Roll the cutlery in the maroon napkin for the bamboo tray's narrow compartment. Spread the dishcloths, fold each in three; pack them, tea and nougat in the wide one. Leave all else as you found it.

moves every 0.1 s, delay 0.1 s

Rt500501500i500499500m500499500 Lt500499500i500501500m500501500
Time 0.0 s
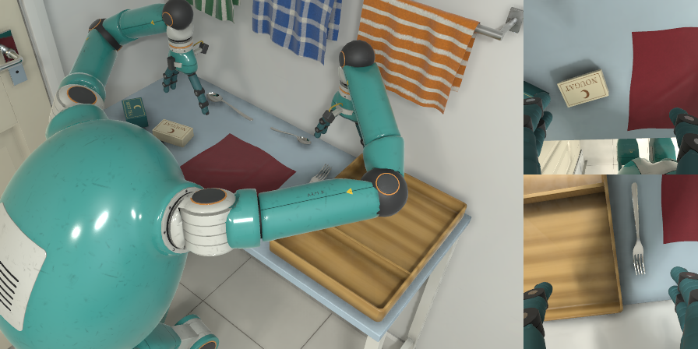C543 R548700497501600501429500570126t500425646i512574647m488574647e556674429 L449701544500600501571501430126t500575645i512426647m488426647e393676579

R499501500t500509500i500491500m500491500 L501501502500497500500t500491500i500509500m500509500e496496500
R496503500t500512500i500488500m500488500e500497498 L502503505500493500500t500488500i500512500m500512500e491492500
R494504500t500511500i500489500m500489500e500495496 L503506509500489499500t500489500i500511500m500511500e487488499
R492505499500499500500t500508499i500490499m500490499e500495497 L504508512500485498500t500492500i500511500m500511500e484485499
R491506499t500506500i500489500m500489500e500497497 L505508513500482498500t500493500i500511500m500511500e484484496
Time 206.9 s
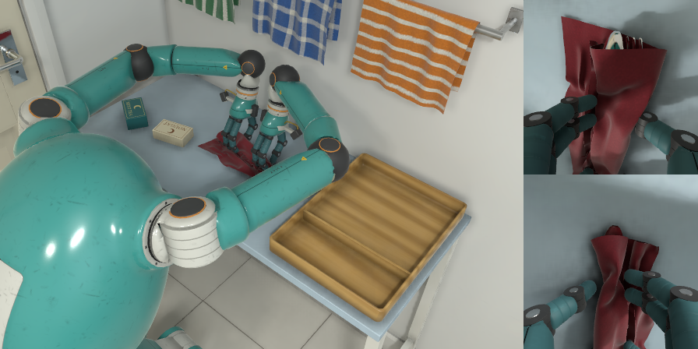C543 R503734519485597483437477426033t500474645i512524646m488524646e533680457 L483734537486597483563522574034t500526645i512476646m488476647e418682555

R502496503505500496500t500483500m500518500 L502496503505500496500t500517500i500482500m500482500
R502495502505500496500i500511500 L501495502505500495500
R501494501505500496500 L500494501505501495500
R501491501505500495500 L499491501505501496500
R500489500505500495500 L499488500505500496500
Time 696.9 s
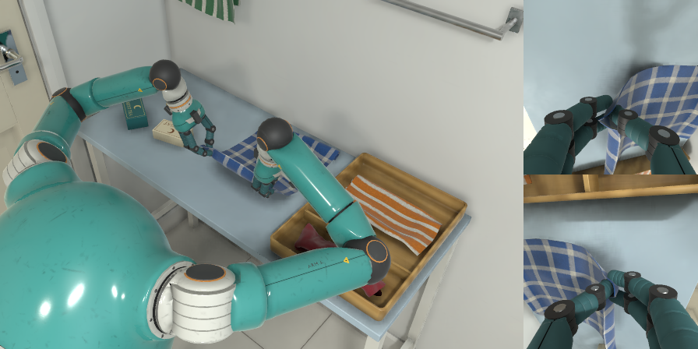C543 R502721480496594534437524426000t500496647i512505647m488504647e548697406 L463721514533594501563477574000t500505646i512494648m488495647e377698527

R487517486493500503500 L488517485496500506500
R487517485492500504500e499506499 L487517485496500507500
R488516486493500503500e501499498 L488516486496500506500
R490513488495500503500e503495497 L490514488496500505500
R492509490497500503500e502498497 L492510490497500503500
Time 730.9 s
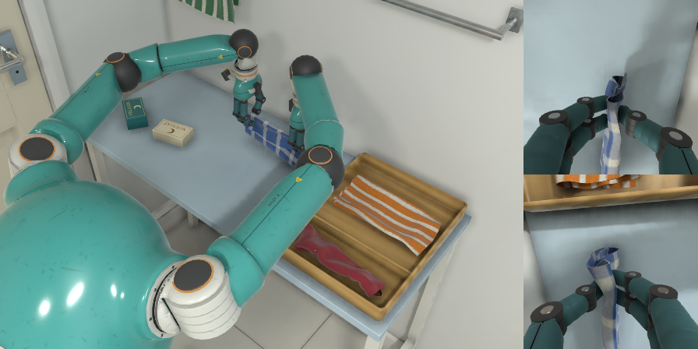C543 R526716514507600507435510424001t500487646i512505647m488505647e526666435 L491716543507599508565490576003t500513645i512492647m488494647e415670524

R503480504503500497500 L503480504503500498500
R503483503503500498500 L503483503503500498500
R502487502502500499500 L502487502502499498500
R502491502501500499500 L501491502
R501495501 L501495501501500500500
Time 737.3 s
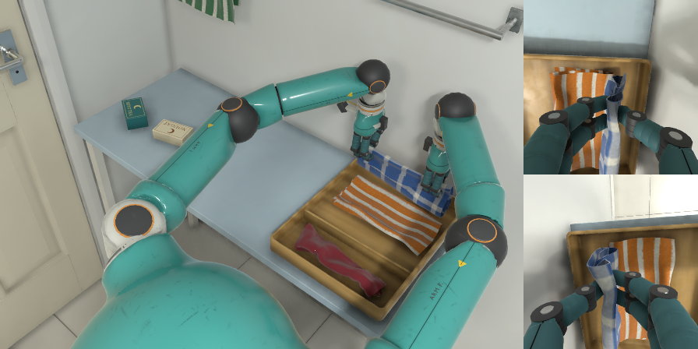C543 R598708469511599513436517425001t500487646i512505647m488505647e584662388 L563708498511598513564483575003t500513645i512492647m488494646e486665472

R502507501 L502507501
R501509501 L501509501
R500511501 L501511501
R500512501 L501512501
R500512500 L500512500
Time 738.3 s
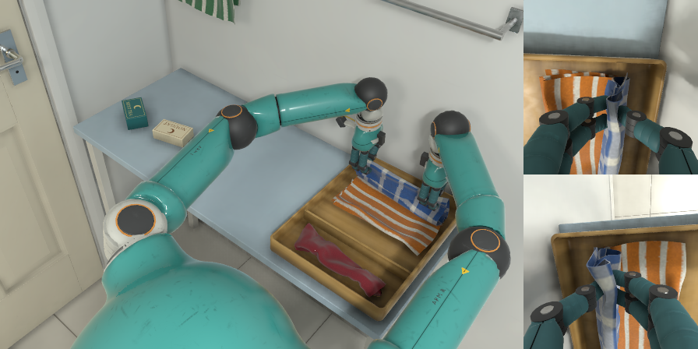C543 R597718468511599513436517425001t500487646i512505647m488505647e587668386 L563719498511598513564483575003t500513645i512492647m488494646e485671473

R496507494499500501500 L495507495
R495507494 L495507494499500501500
R494506494499500501500 L495506493498500501500
R494505493499500501500 L494506493
R494505492498500502500 L493505493499500501500
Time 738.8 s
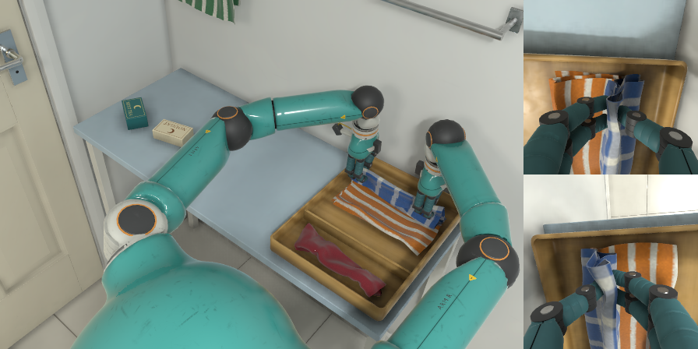C543 R595722465510599511436515425001t500487646i512505647m488505647e590669384 L561723494510599511564485576003t500513645i512492647m488494646e482673474

R494505492 L493505493499500501500
R493505492499500501500 L494505492498500501500
R493505492498500501500 L494505492498500502500
R493504492498500502500 L493504492498500502500
R493503491498500502500 L492503491498500502500
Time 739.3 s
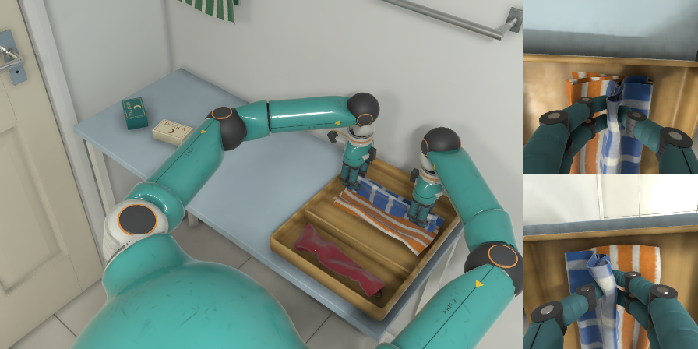C543 R591725461507599508436511424001t500487646i512505647m488505647e593671381 L557726490507599509564489576003t500513645i512492647m488494647e479674476

R493502491498500501500 L492503491
R493503493498500501500 L494503492498500501500
R496505496498500502500 L496504496497500502500
R500506499498500503500 L499506499497500502500
R502508502498500502500 L502509502498500502500
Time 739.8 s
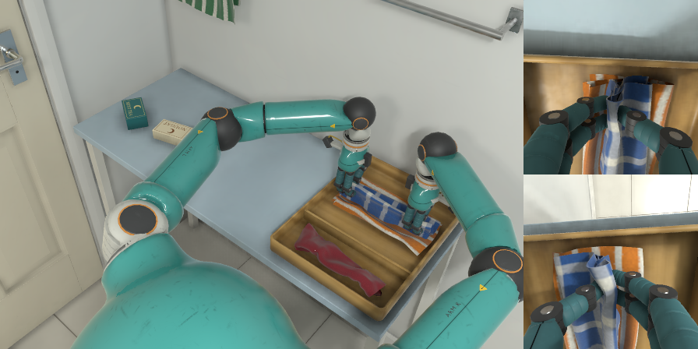C543 R588727457504600505435507424001t500487646i512505647m488505647e594672379 L554727486504600505565494576003t500513645i512492647m488494647e477676477

R503509504498500502500 L504510504498500502500
R503509504498500501500 L504509504
R503508503 L502508503
R502506502500500500500 L501506502
R501506501 L501504501500500501500
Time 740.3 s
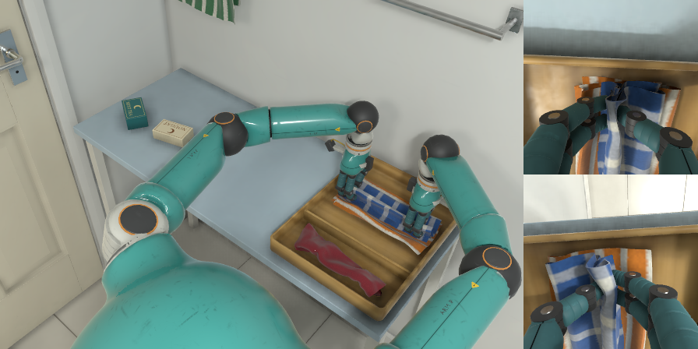C543 R589731459502600502435503424001t500487646i512505647m488505647e592674382 L555732488502600502565497576003t500513645i512492647m488494647e480678476

L501503501
L501502501500500500500
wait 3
Ri500488495
R500502500t500507496i500497497m500497497 Lt500495497i500503497m500502497
Rt500492499i500514500m500513500 Lt500509500i500488500m500487500
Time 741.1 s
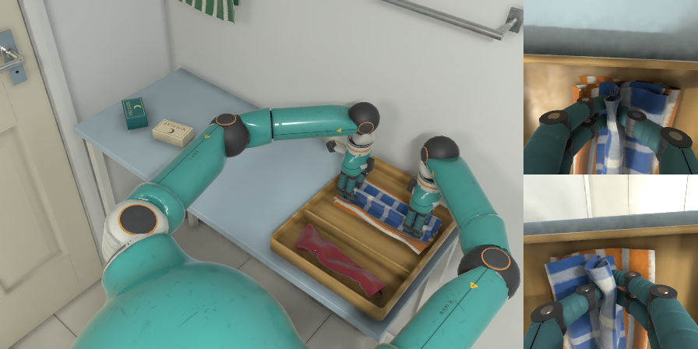C543 R590732459502600502435503424001t500487646i512505647m488505647e592675382 L555733488502600502565497576003t500513645i512492647m488494647e481678475

Rt500482500i500524500m500524500 Lt500518501i500479500m500477500
Rt500479501i500526500m500525500 Lt500520502i500477501m500476501
Rt500487501i500517500m500516500 L500499500t500513501i500485500m500484500
Ri500507500 Li500494500m500493500
Rt500499500i500502500
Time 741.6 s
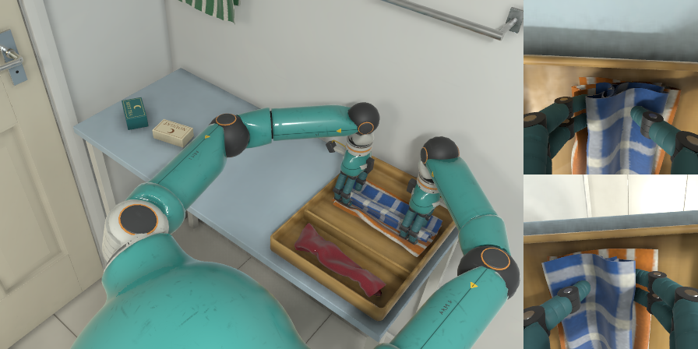C543 R589732459502600502435503424045t500468646i512530647m488530647e591675382 L555733488502600502565497576045t500532646i512470647m488470647e481678475

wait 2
R500501500
L500501500
R500501500
R500501500 L500502500
hold
R500502500
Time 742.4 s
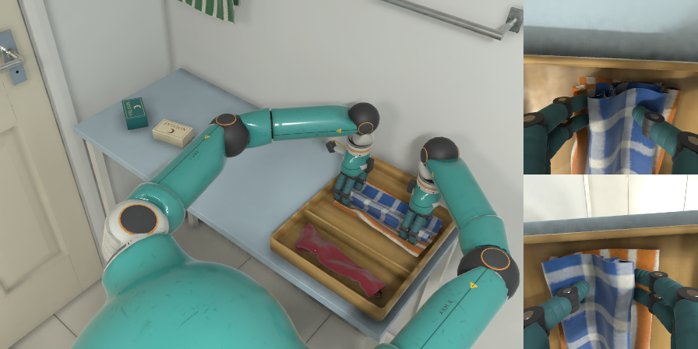C543 R589733459502600502435503424046t500468646i512531647m488531647e591675382 L555733488502600502565497576047t500533646i512469647m488469647e481679475

L500501500
hold
R500501500 L500501500
hold
Lt500499500
L500501500
Ri500501500
Rt500504500i500496500m500496500 Lt500495500i500504500m500504500
R500499500t500505500i500495500m500495500 L500500500t500494500i500505500m500505500
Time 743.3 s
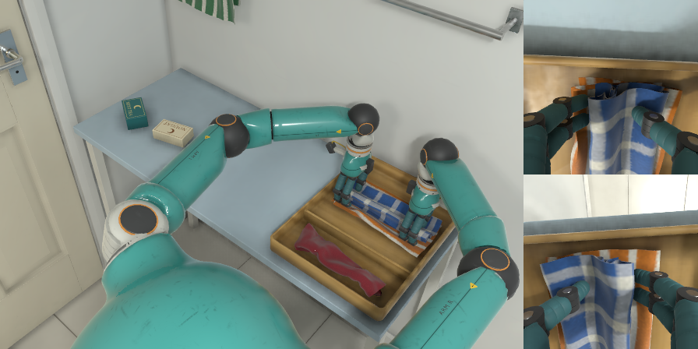C543 R589733459502600502435503424046t500468646i512530647m488531647e591675382 L555734488502600502565497576046t500532646i512469647m488469647e481679475

R501497500t500505500i500495500m500495500 L500498500t500494500i500505500m500505500
R502497501i500498500m500498500 L500497501t500497499i500502499m500502499
R502498502t500512497i500491498m500492498 L500498502t500490497i500508498m500507498
R502499504t500503499i500498499m500498499 L501499502t500498500i500501500m500501500
R503500504t500507498i500494499m500494499 L502500502t500496499i500503500m500503500
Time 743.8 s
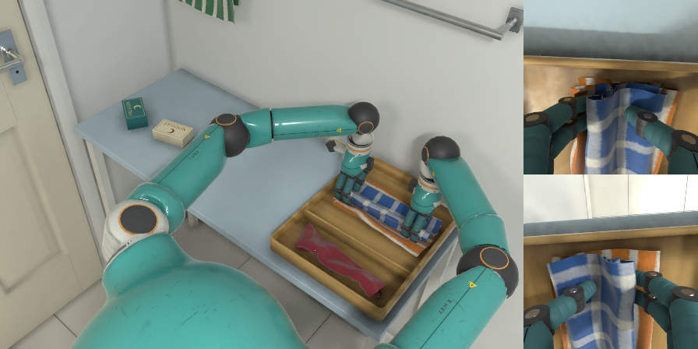C543 R590732460502600502435503424028t500478644i512523646m488523646e591675383 L555733489502600502565497576029t500522644i512477646m488476645e481678475

R504500505t500496501i500503501m500502501 L503500503t500504501i500498501m500499501
R504500505 L503500504
R504500506 L503500504
R505500506 L503500504
R504500505 L503500503
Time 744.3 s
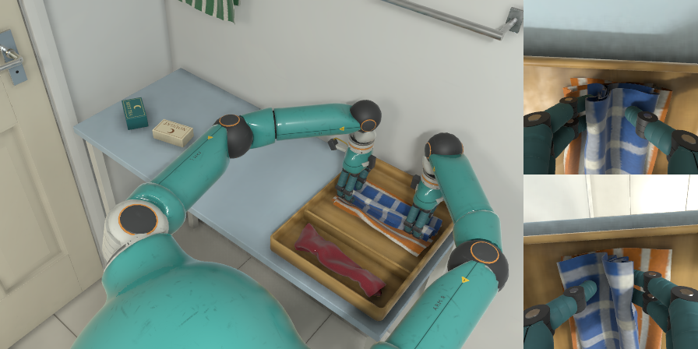C543 R592732462502600502435503424032t500475645i512524646m488524646e588675386 L557733490502600502565497576032t500525645i512476646m488476646e483678474

R503500503 L502500502
R502500502 L502500501
hold
L500500500
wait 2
R501501501501500499500 L500501500500501499500
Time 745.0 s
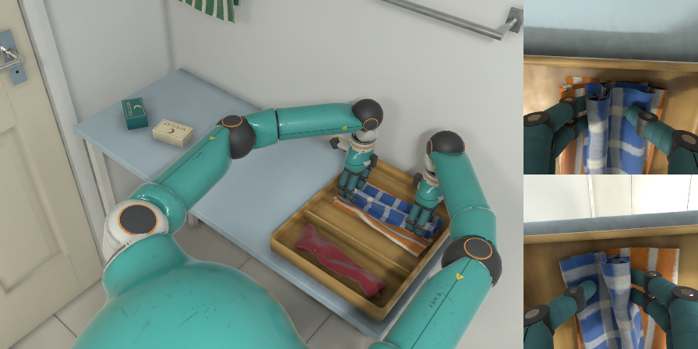C543 R594732464502600502435503424032t500475645i512524646m488524646e586675388 L558733491502600502565497576032t500525645i512475647m488476646e484678474

R502502502
R502503502501501500500 L500502501
R501504501 L501502501
R500503500500500500500 L501502500
R500503500 L500502500
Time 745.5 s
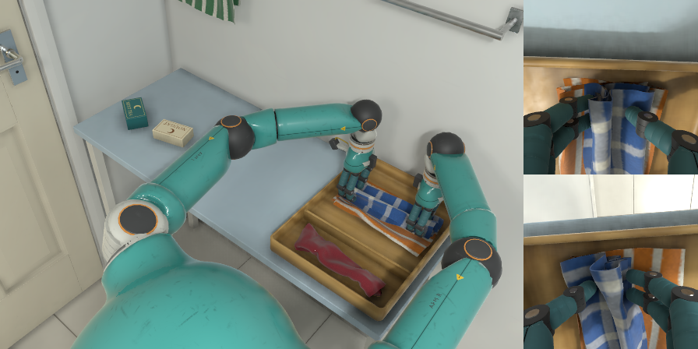C543 R594733464503600503435504424032t500475645i512525646m488525646e586676387 L558734491503600502565497576032t500525645i512475647m488476646e484679474

Rt500499500
Rt500499501
hold
Rt500499501i500500501 Lt500501500
hold
Rm500500501 Lt500501501
Rt500497501i500502501m500502501 Lt500503501i500498500m500497500
R499503499t500487500i500511500m500511500 L499502499t500513500i500488500m500489500
R497503497t500485500i500514500m500514500 L497503497t500515500i500486500
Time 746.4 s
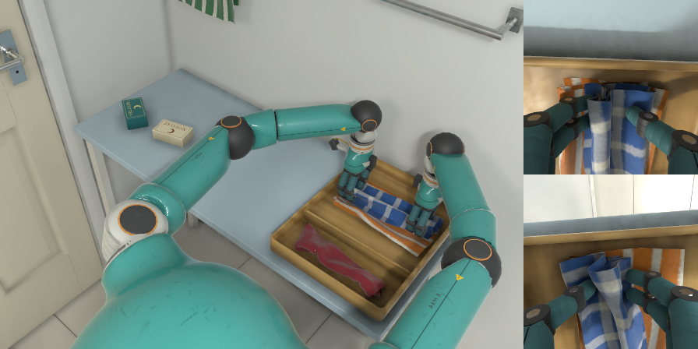C543 R594733464503600503435504424033t500475646i512524647m488525647e586676388 L558734491503600502565497576034t500526646i512475646m488476646e484679474

R497503496t500485499i500514500m500511500 L496503496t500514500i500486501m500491501
R496503496t500489499i500513500m500507500 L496502496i500488501m500494501
R497503496i500511500m500506500 L497502497i500490501m500497500
Rt500497500i500510500m500505500 L499503498i500491501
Rt500502500i500501500m500498500 Lt500500499m500498500
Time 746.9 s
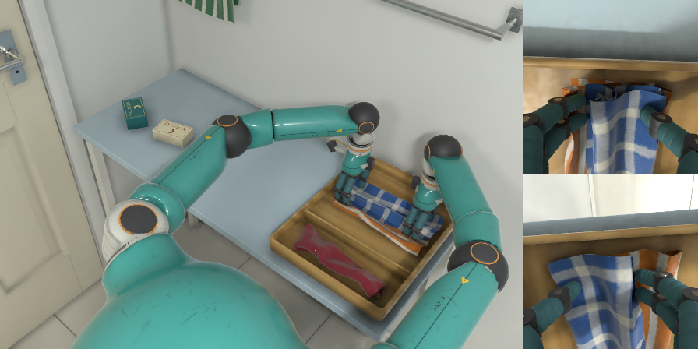C543 R593734463503600504435505424061t500457645i512536646m488536646e588676385 L556734490503600503565496576060t500541646i512464646m488465647e482679475

Rt500516498i500489499m500488498 Lt500499500i500493501
Rt500528495i500480497m500480496 Lt500498500
Rt500531492i500476495m500476494 Lt500497500
Rt500520495i500482496m500483496 Lt500497500i500494501
Rt500506500i500490499m500491500 Lt500496500
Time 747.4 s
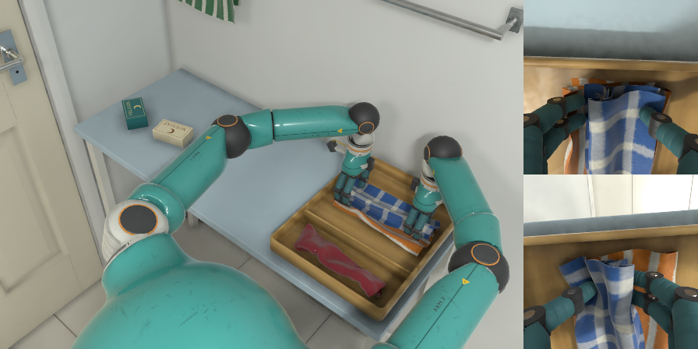C543 R592734462503600503435504424022t500481641i512520643m488519643e589676385 L556734490503600502565496576059t500540645i512464646m488465647e482679475

Rt500496504i500498502m500499503 Li500495501
Rt500495504i500501503 Lt500497500i500499500m500502500
Rt500495503m500501502 Lt500492499i500506499m500507499
Ri500501502 Lt500489498i500510499m500510499
Rt500497502
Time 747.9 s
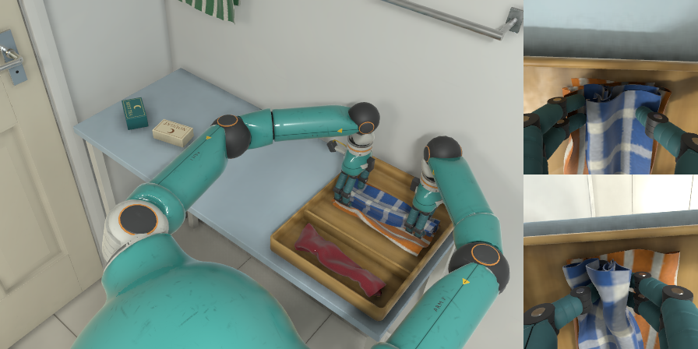C543 R592734462503600503435504424012t500484642i512513644m488513644e589676385 L556734489503600502565497576053t500535645i512465646m488466646e482679475

Rt500497502i500501501m500501501 Lt500495500
Rt500497502 Li500505500m500503500
Rm500500501 Lm500503500
Ri500501501 Lm500502500
hold
hold
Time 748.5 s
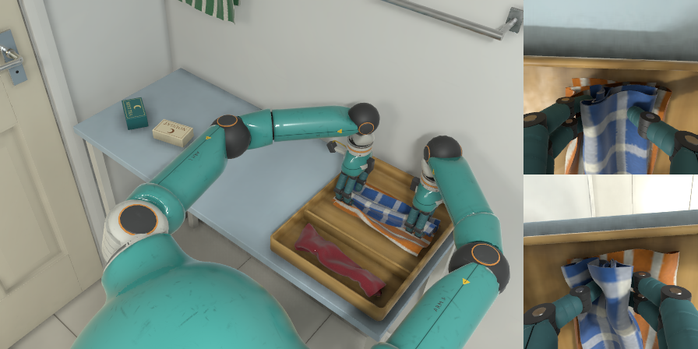C543 R592734462503600503435504424014t500483644i512513646m488513646e589676385 L556734489503600502565496576036t500527645i512473646m488475646e482679475

Lt500501501i500501501
Lm500500501
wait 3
Li500502500
hold
hold
R500501500 L500501501
R500499500 L500500501
R500498501 L500499500
R500497501 L500498500m500501500
L500498500
Lt500499500
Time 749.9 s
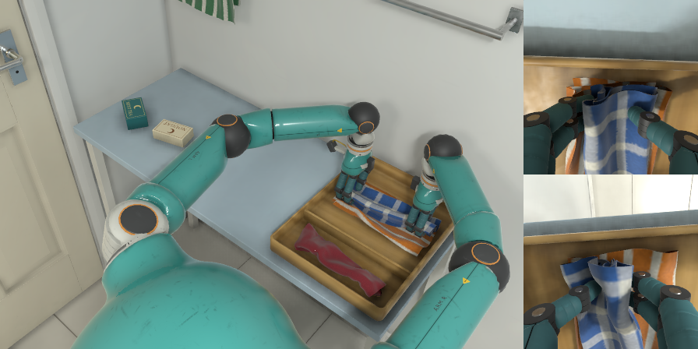C543 R592733462503600503435504424016t500481645i512513646m488513646e589675385 L556734489503600502565497576036t500528645i512475646m488475647e481679475

hold
hold
R500498499503500497500t500499500i500501500m500501500 L499498499503500498500
R499496498506500494500t500496501i500505501m500505501 L499496498507500495500t500501500i500499500m500499500
R498495496509500492500t500492501i500511501m500511501 L498495497510499492500i500498500m500497500
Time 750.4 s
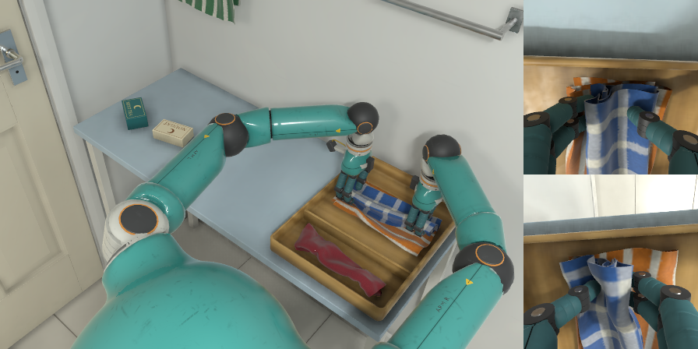C543 R592732462506600506435509424017t500480645i512514646m488514646e590675384 L556733489505600506565492575034t500527645i512475646m488476647e480678476

R497495496512500490500t500492500i500513500m500513500 L496495496512499490500t500502500i500497500m500496500
R496495495513500489500t500494500 L495495496513500489500
R495496494512500490500 L496496495512500489500
R496498494511500491500 L496497495511500490500
R496499495510500491500 L496499496510500492500
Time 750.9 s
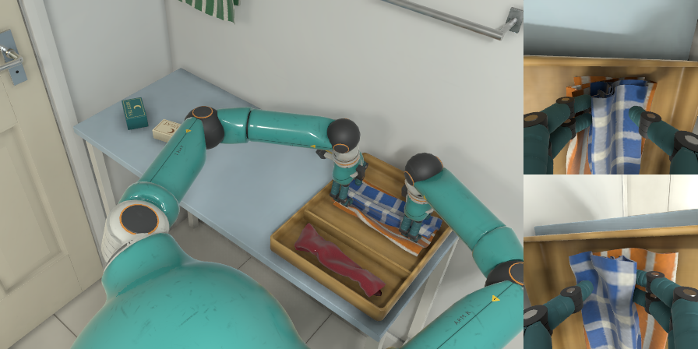C543 R591729460524593528439537430039t500472646i512527646m488527646e599672373 L555730487524593528560463571040t500529646i512472646m488472647e468677481

R496499496508500493500 L497500497508500494500
R497500497505500496500 L498500497506500495500
R499500498503500498500
hold
hold
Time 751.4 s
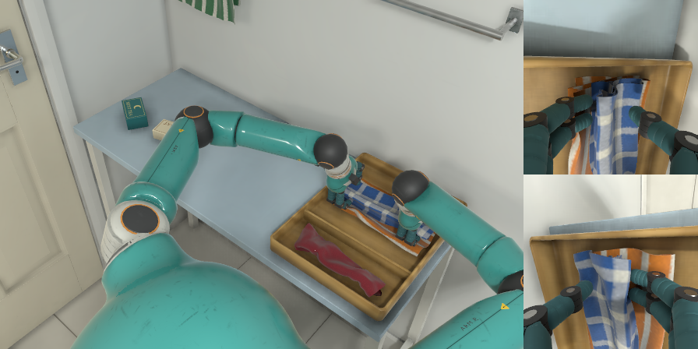C543 R589729459533586538444550435039t500471646i512528646m488528646e602672368 L554729486532586539556450566040t500529646i512472646m488472647e463678482

hold
R498501499501500499500t500505500i500495500m500495500 L499501499501501499500t500495500i500505500m500505500
R497502497502500498500 L498501498502501498500
R497503496502500497500t500505500 L497502498503500497500t500495500i500505500m500505500
R497503496502499497500t500504500i500495500m500495500 L497502497503500497500t500496500i500505500m500505500
R497503496503499498500t500507498i500495499m500495499 L497502498503500498500t500496499i500503499m500503499
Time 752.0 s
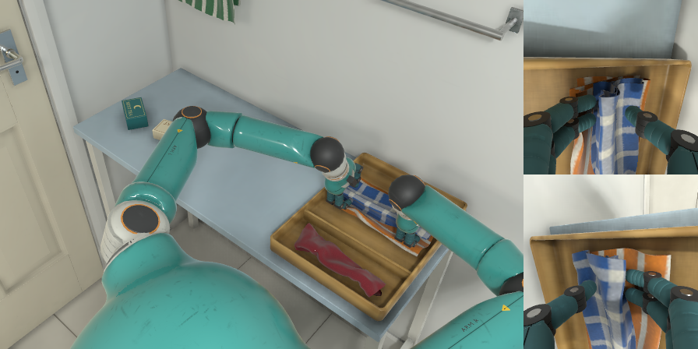C543 R588730458535584541445554436030t500476646i512523646m488523646e603673367 L553730486535584541555446564030t500524645i512477646m488477647e460679482

R498502497503500498500t500502500i500498500m500498500 L498501498502500498500t500489497i500508498m500509498
R499502498t500505498i500497499m500497499 L499501499t500497499i500502499m500503499
R499501499t500508498i500494499m500494499 L499501500501500499500t500493498i500506499m500506499
Ri500495499 Lt500505502i500498501m500497501
Rt500504499m500497499
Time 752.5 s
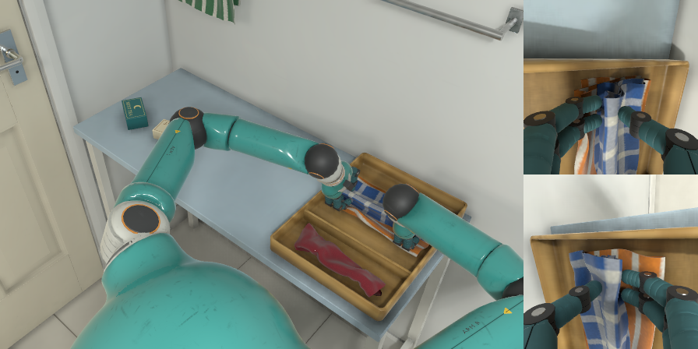C543 R587730456537582544447557437018t500483644i512518646m488518646e603673366 L552730485538582544553442562017t500516644i512483645m488483645e459680483

Rm500499500
Rt500499501 Li500498501
Lt500496500i500503500m500503500
R501501500t500503499i500497499m500497499 L501501500t500495500i500504500m500504500
R501502500t500509497i500493498m500493498 L501501501499500501500t500495500i500504500m500504500
Lt500495500i500504500m500504500
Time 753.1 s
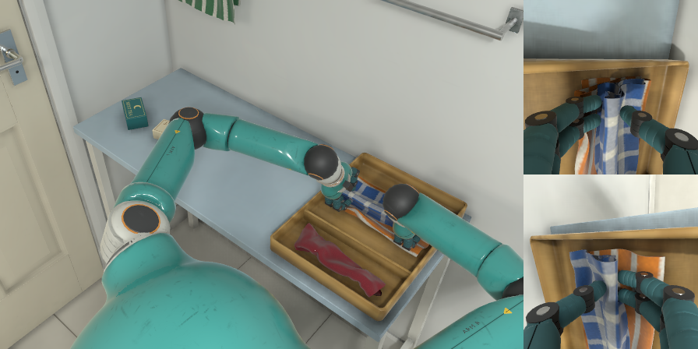C543 R588730456537582543447557437010t500487644i512515645m488514645e603673366 L552731485538582544553442562018t500518646i512483646m488483646e459680483

Rt500506498i500494499m500495499 L500500500500500500500t500495500i500504500m500504500
Rt500505499i500495499m500495499 Lt500495500i500504500m500504500
Lt500495500i500504500m500504500
Ri500495499m500494499 Lt500495500i500505500m500505500
Rt500505498i500494498m500494498 Lt500494500i500505500m500505500
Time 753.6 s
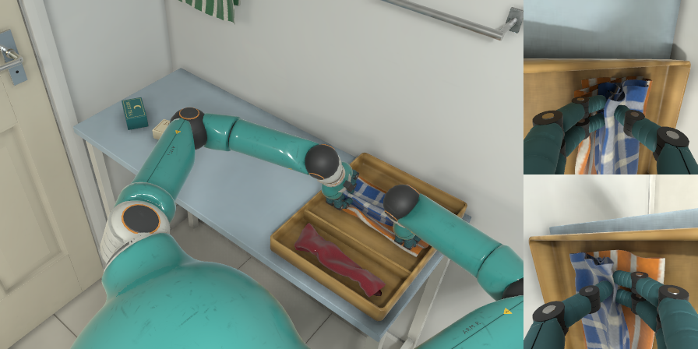C543 R588731456537582543447557437000t500493642i512510645m488510645e603674366 L552731485537582543554443562007t500512646i512487647m488488647e460680483

Rt500506498m500493498 Lt500498499i500506500m500506500
Ri500494498 Li500508499m500507499
Li500509498m500507499
Ri500493498m500493497 Li500509499m500507499
Rt500507497m500492497 Li500508499m500507499
Li500503499m500503499
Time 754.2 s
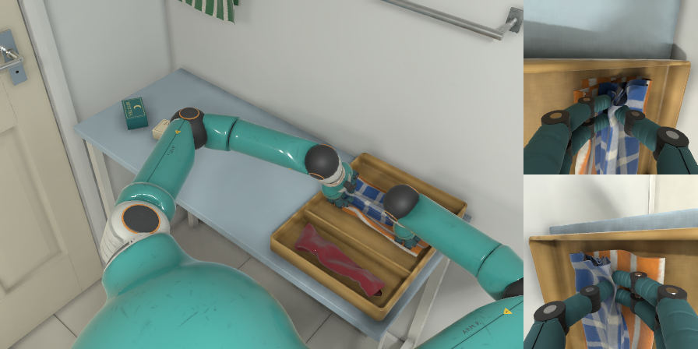C543 R588731456537582543447557437000t500494643i512509645m488510646e603674366 L552731485537582543554443562003t500513647i512493648m488493648e460680483

Lt500490496i500506496m500506497
Lt500485494i500510495m500509495
Ri500493497 Lt500483492i500512494m500512494
Lt500484493
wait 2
R500496500 L500497501
R500492500499500501500 L500493501499500501500
R500489500498501502500 L500489501498500502500
R501487500497501502500 L500486501497499502500
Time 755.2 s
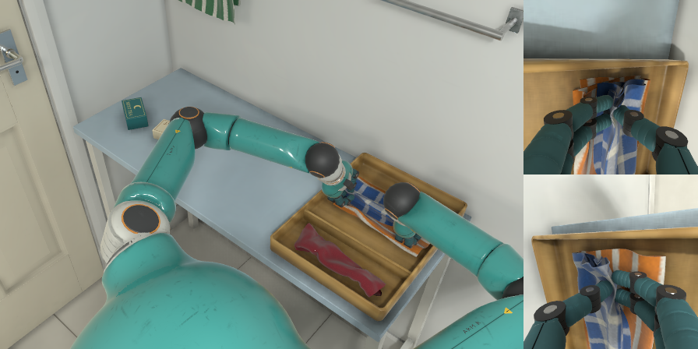C543 R588729456536583543446556437000t500494643i512509645m488510646e603673366 L552729485537583543554444563000t500511646i512494647m488495647e460679483

R501485500497500502500 L501485501497499503500
R501484500497500502500 L501485501497500503500
R501485500497500503500 L501486502497500502500
R500485501497500503500 L501486503497500502500
R501485502497500503500e497490503 L501486502497500503500
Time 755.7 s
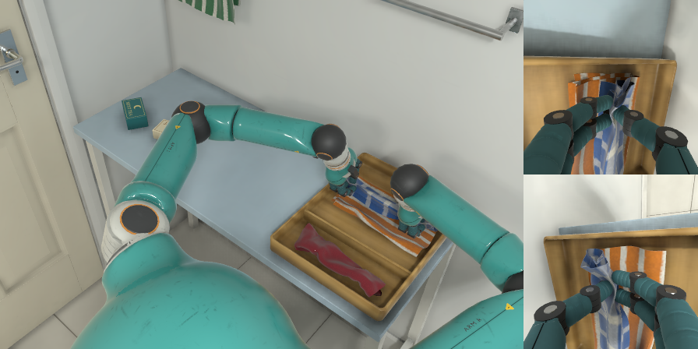C543 R588721456533586538444550434000t500494643i512509645m488510646e603669367 L553722486533587538556450566000t500511646i512495647m488495647e461675482

R501486502497500502500e497488502 L501486502497500503500
R501486501497500502500e497491503 L502486502498500502500
R501488501498500502500 L502488502498500502500e505489498
R502490501498500502500 L502491502498500502500e505491498
R501493501 L501494501
